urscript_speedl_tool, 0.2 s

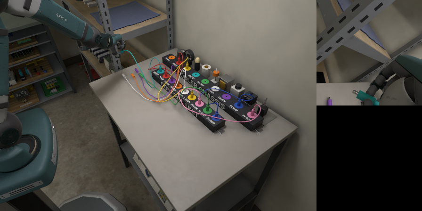R -209 526 918, 24 94 23, 31 -30 90, 0, tips 17 35 106, 18 56 108, 7 46 61. Base. Camera 1537, -5 69 72, 100 8 0

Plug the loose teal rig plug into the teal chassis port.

speedl(in_tool([-0.168, 0.053, -0.013, -0.11, -0.56, -0.41]), a=5)
rq_move(255)
set_thumb([0.000, 0.000, 0.000])
set_index([0.000, 0.000, 0.000])
set_middle([0.000, 0.000, 0.000])
set_base([0.000, 0.000, 0.00])
